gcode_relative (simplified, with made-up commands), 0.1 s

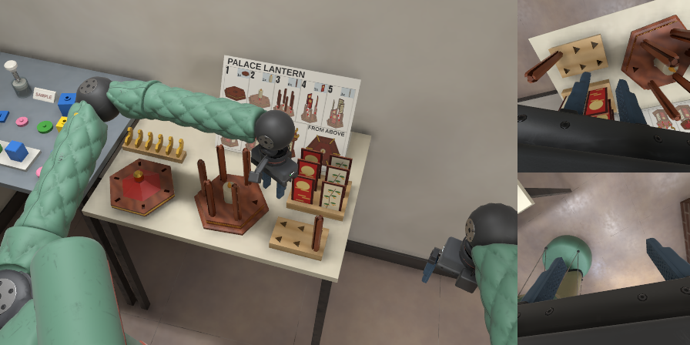R 511 -538 339, 0 0 -100, 0 -100 0, 110. L 627 -73 230, -1 1 -100, 26 97 0, 36. Base. Camera -48 -439 1236, 54 33 -78, 50 -87 -2

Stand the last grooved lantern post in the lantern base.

T1 G91 G1 X-0.3 Y0.0 Z0.2
T2 G91 G1 X1.0 Y-22.2 Z0.2 A0.1 B-0.3 C-0.8 S36.0
